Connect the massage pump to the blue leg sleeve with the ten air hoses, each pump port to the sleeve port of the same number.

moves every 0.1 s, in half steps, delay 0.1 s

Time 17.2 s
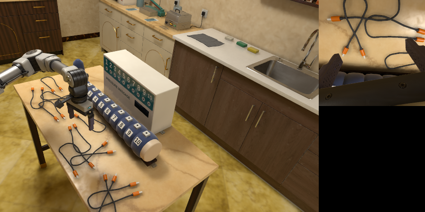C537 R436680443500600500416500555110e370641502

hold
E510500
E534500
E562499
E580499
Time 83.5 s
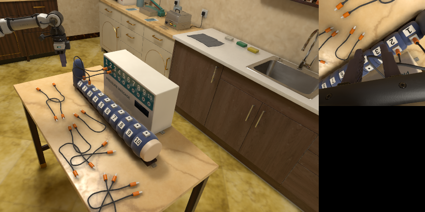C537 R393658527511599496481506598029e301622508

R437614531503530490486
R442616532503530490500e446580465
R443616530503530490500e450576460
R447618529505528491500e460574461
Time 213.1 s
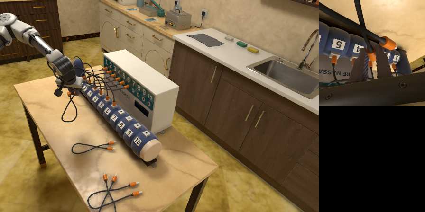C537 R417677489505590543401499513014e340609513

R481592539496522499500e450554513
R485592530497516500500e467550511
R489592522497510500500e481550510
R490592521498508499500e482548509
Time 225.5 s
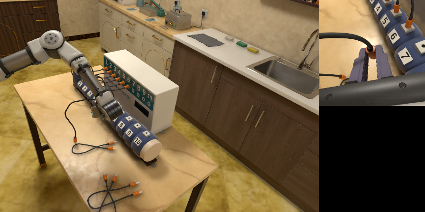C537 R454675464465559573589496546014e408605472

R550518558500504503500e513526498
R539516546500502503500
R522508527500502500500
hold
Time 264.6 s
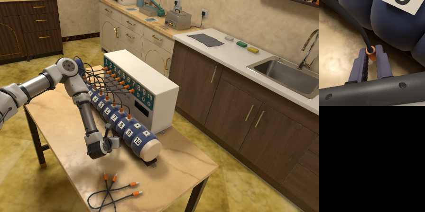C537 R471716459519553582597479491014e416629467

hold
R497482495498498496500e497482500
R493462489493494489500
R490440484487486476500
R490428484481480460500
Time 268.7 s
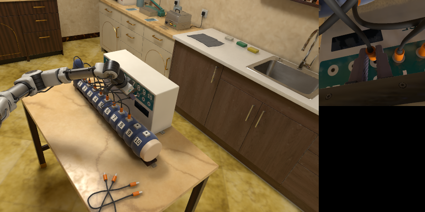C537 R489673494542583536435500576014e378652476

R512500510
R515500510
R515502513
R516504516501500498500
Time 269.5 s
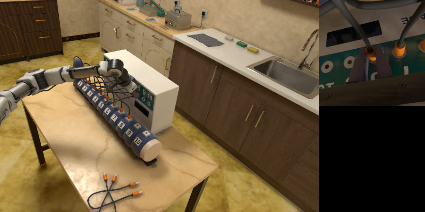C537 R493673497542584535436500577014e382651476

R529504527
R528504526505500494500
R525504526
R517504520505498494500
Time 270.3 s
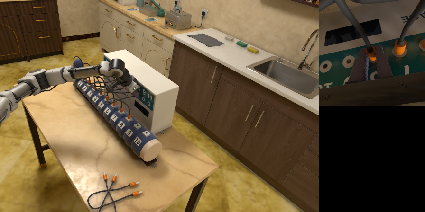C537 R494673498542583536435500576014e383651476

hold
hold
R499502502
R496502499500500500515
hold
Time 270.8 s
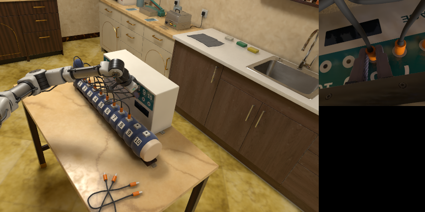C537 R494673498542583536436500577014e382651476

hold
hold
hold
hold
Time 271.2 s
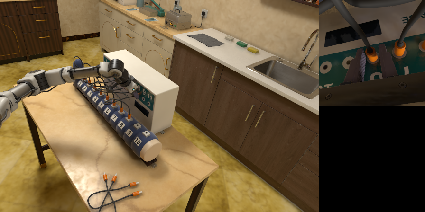C537 R493673498542583536436500577029e382651476

R500496500499500502500
R495476496492500509500e516470503
R491450492483498520500e533440504
R482422485473498532500
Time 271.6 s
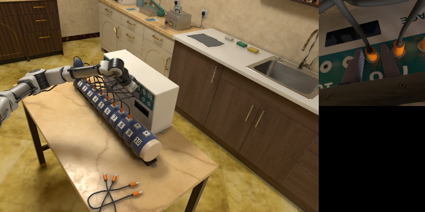C537 R493672498540585534436500577029e383649476

R474406478466500540500
R471398476464500543500e564382483
R469400469464500540500e555368475
R461414447471500531500e518378476
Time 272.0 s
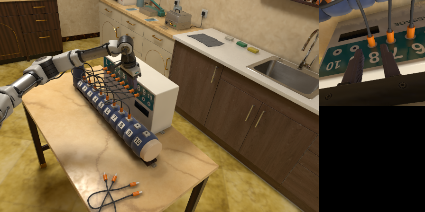C537 R488654494516598514436500577029e395630475

R455442420482504519500e476404485
R449480402493506505500e433430496
R448508391501506493500e415462504
R447524382505506488500e416494510
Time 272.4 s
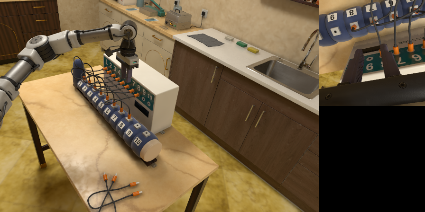C537 R479641479501600500438501578029e392608471

R452526381504508485500e428510510
R458532379504508485500e445510506
R468538379506508484500e466516506
R490550382509508484500e499532510
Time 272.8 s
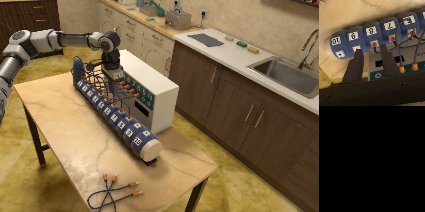C537 R468647451511599505442503582029e376608473

R510562386508510481500e525530508
R532574396508510481500e547522503
R546580408510510482500e567516499
R555582413510508482500e585518493
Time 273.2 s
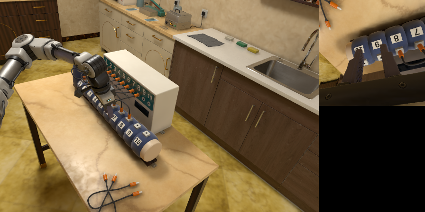C537 R471660429524596510448504585029e385613474

R558582416510508482500e591518488
R560582417510510482500e600524480
R558582418511510483500e606530474
R557586420511510483500e608534465
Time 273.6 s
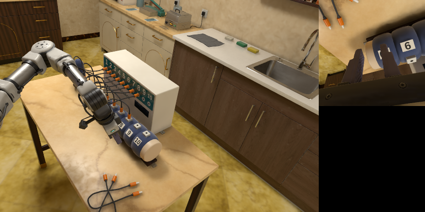C537 R482675414535593515453503588029e400616471

R553590425511508483500e604544460
R547600438510508485500e591554457
R539606454509506486500e571560466
R523600475505504491500e545562475
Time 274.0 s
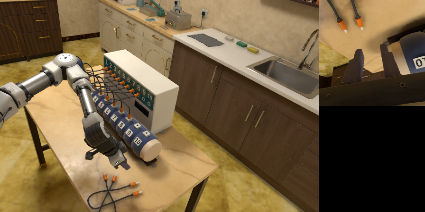C537 R493694398545587520458501591029e422624463

R512580492502502494500e523550488
R503548500
R502514501501502498500
hold
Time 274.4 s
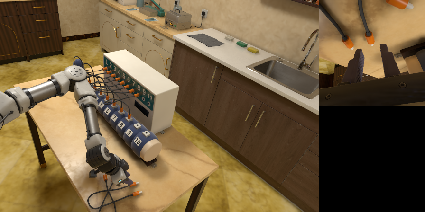C537 R496711395549584522460500592029e428634460

hold
R507520501501500496494
R512536502502500491500
R510530501
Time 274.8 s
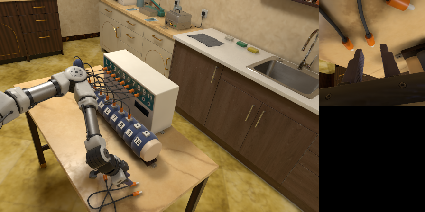C537 R497714395551583522460500592029e429638459

R504512501
R506512502501500498500
R512522505e505508497
R515526507
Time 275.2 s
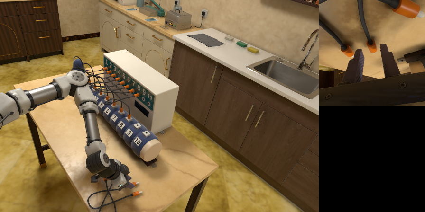C537 R498717396553582523460500592028e429639459

R515520507
R507512504
hold
hold
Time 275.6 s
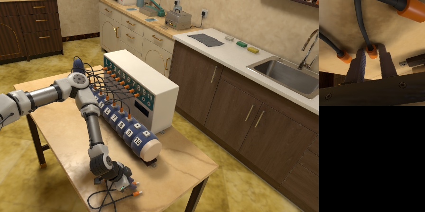C537 R501721397553581523460500592023e430641458

R502504501500500500477
hold
hold
hold
hold
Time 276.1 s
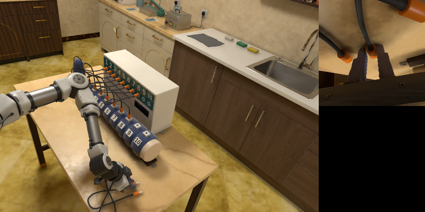C537 R501721396554581522461501592015e430641458

hold
hold
hold
R498488506
R496468507
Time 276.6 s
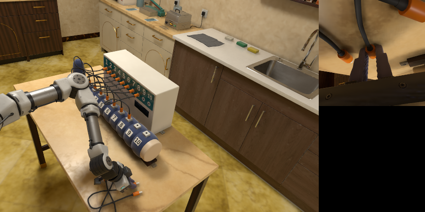C537 R501720397554581523460500592014e430641458

R494444510e487460512
R488432514
R483426520e469444521
R479426524e462444523
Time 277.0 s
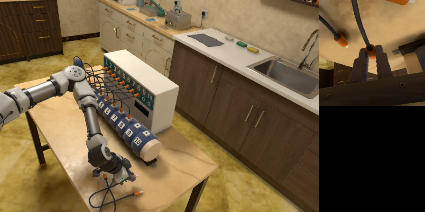C537 R499709399554581523461500592014e427635461

R474428528e455444522
R470430530
R470426532
R472422534
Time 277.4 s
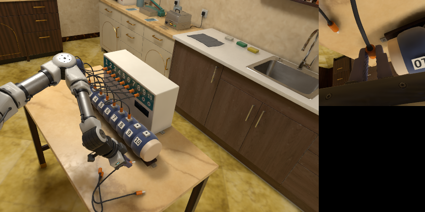C537 R493694405554581523461500592014e418623465

R473418529e440446515
R478412526e443442509
R482404521e445442503
R486400517e451456503
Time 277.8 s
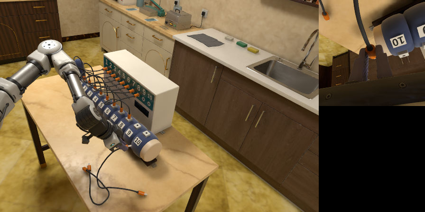C537 R488676411554581523461500592014e405612469

R487396512499500502500e462488507
R487396512e469494505
R488396514
R488398514
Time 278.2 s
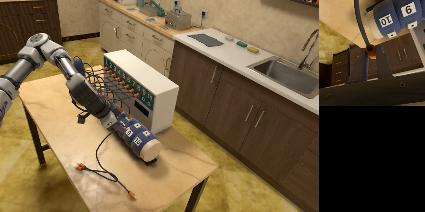C537 R485654414553581522461500592014e396607470

R491412511e484482497
R494432508e503510503
R497464503e510518503
hold
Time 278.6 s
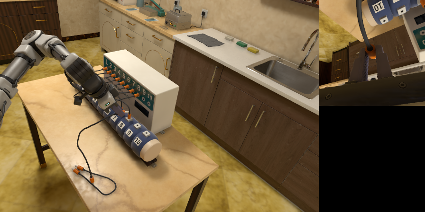C537 R483637416554581522461500592014e392604470

R502498501
hold
hold
R500502500
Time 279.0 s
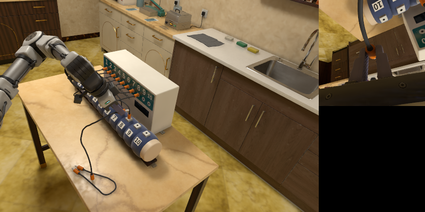C537 R483637416554581523461500592014e393606470

hold
hold
hold
R499502502502500501500
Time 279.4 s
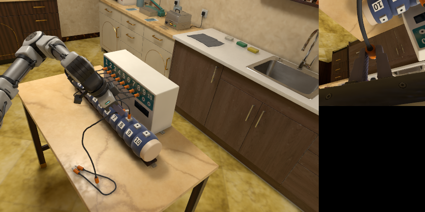C537 R483637416554581523461500592014e393606470

R496508505514508512500
R494514508528518523500
R490522512540528536500
R487528515547532547500
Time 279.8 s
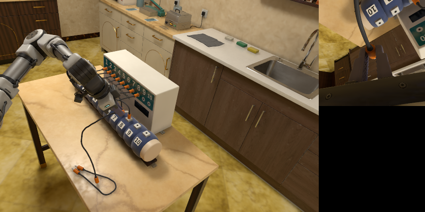C537 R482639417547583529470484594014e395603469

R486530517546536554500e542452465
R487530518543538557500
R486532520538538561500
R486534520535536564500
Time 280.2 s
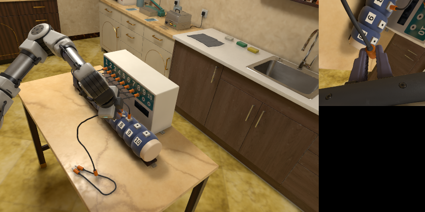C537 R479647421521584550514447584014e407593460

R486538520530534567500
R488540521526534569500e554496467
R488542524520534569500
R488546524516532571500
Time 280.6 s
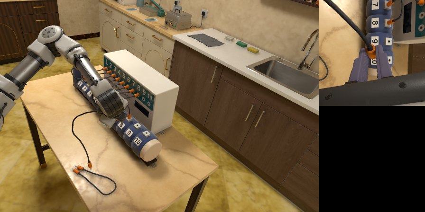C537 R477654426499578563554448566014e416593455

R491554529512528573500
R497558537509526573500e555528475
R511558549504520564500e548524475
R529554559501516551500e541526479
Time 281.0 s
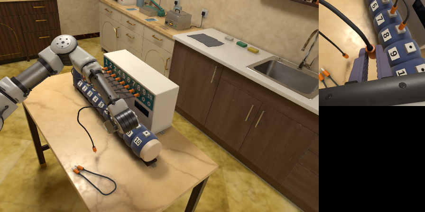C537 R476666433474565572585480549014e427598450

R544544566500510534500e533532489
R551534564499506517500e524530494
R547526556499504507500e515524497
R538518542500502503500
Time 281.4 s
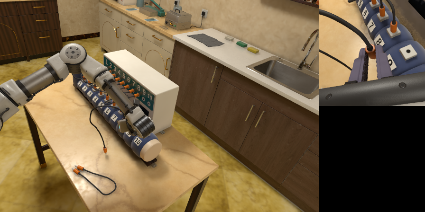C537 R486675447465558573590500543014e435605447

R522508524
R509504508
hold
hold
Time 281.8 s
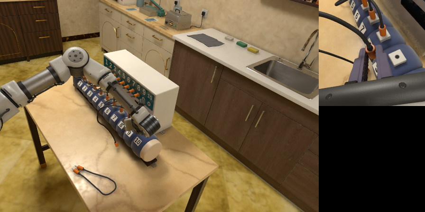C537 R489676450465558574590500543014e436607447

hold
hold
hold
hold
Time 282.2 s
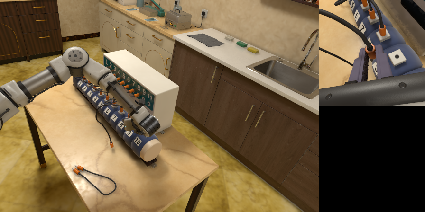C537 R489676450465558574590500543014e436607447

hold
hold
R521502510502500501500
R540504518503502503500
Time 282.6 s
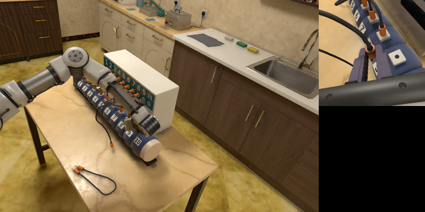C537 R490676451465558574590500543014e437608446

R549508523506502502500
R543510520
R528514513
R513516506502500501500
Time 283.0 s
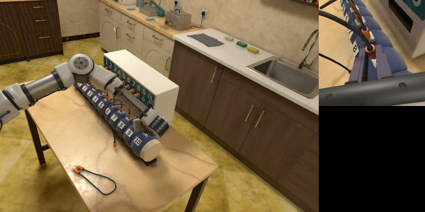C537 R498678454465555575591500542014e441611443

R503518503
R500518500e504504495
R498518499
R501520498498500499500
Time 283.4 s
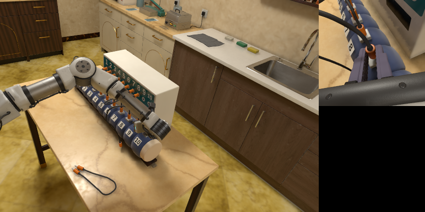C537 R499682455464554576590500543014e443614442

R503522500
R502528501496502499500
R502528501494502498500
R502534501
